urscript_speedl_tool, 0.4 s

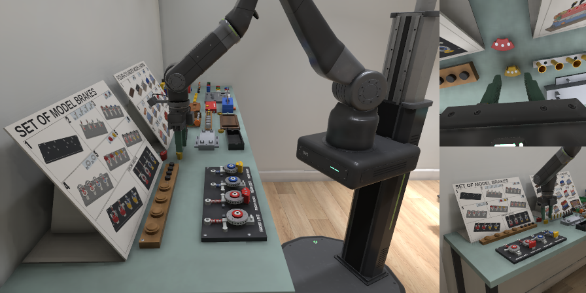R -127 360 876, 0 100 0, 11 0 99, 41. Base. Camera 405, 0 38 92, 100 0 0

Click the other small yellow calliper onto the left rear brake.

speedl(in_tool([0.001, 0.000, 0.063, -0.02, 0.01, 0.02]), a=5)
rq_move(161)
set_base([0.000, 0.000, 0.000])
